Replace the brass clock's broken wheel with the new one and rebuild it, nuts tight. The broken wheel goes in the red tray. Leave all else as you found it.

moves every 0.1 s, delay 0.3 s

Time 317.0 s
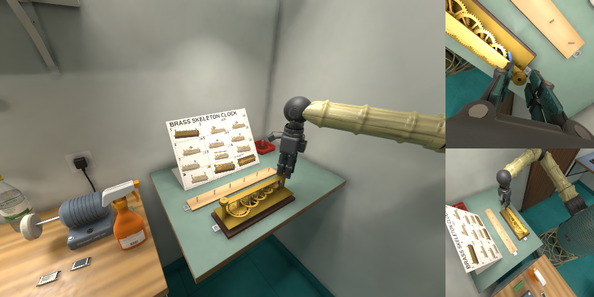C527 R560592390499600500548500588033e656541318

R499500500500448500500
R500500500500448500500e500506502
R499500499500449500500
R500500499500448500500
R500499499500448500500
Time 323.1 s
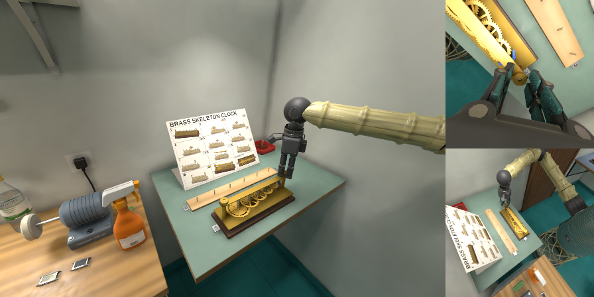C527 R560592390499600500531500595033e657542318

R499499500500449500500
R500501500500448500500
R500500500500449500500
R500499499500448500500e501507502
R499499499500448500500
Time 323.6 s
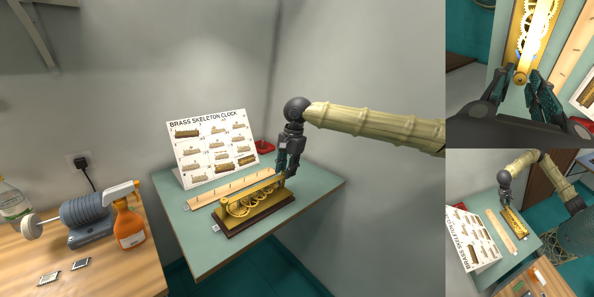C527 R560592390500600500439500579033e657544319

R499500500500448500500
R499500499500458500482
R499500499500478500500
hold
hold
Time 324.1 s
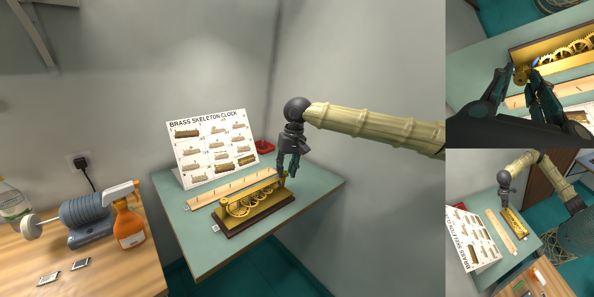C527 R560592390500600500400500494033e657547319

hold
hold
R500499500500522500500
R500499500500544500500e500499499
R500499500500552500500
R501499500500553500500
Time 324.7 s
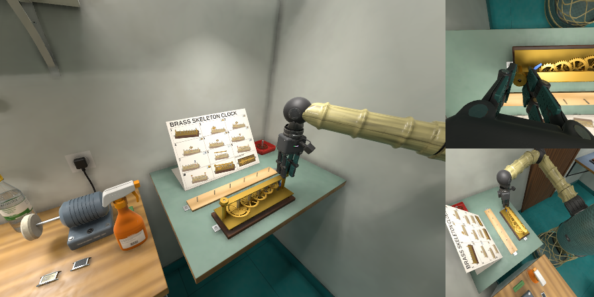C527 R560592390500600500403500475023e657547320

R501499500500554500500e500495498
R501499500500554500500
R501499500500553500500e500498499
R501499500500553499500
R501499500500552499500
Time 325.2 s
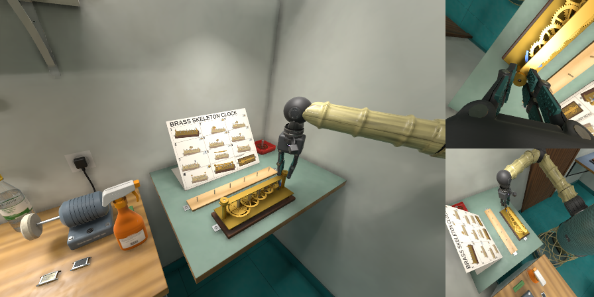C527 R560592390499600500420499560023e657545319

R501499500500553499500
R501499500500554499500e499495499
R501499500499553499500
R501499500499553500500
R501499499500553500500e499495498
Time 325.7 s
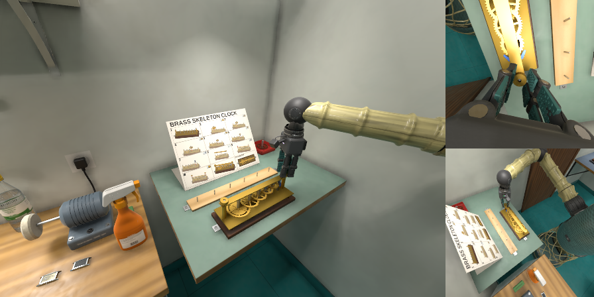C527 R560592390499600501495499600023e657542318

R501499499500553499500
R501499499499554499500
R501499499499554500500e499494498
R500499499500553500500
R500499499500552500500e498493498
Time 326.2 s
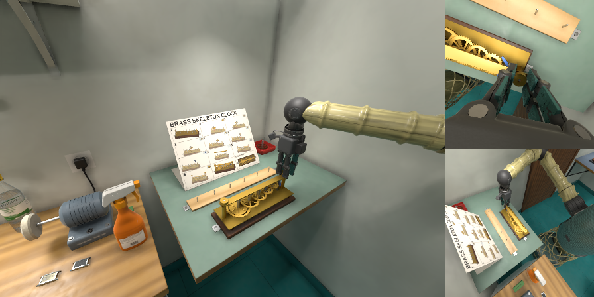C527 R560592390499600501586500552023e656540317

R500499499500549500500
R500499499500535500500
R500499499500524500500e498497500
R499499499500519500500
R499499499500518500500
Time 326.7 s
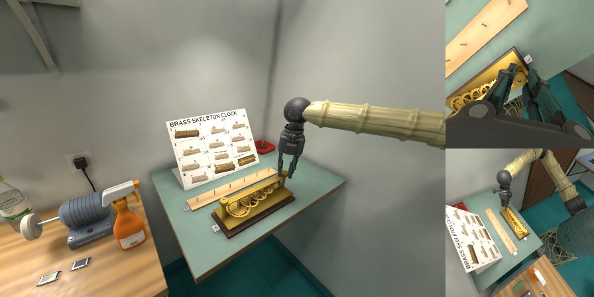C527 R560592390499600501591501459023e655536316

R499499499499518500500
R499499499499518500500
R499499499500518500500e499499500
R499499499500517500500
R499499499500517500500
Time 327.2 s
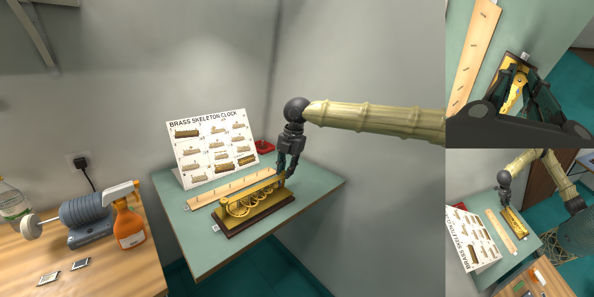C527 R560592390499600501569501427023e655533315

R499499500500518500500
R499499500500518500500
R499499500500518500500e499498500
R499499500500518500500
R499499500500518500500
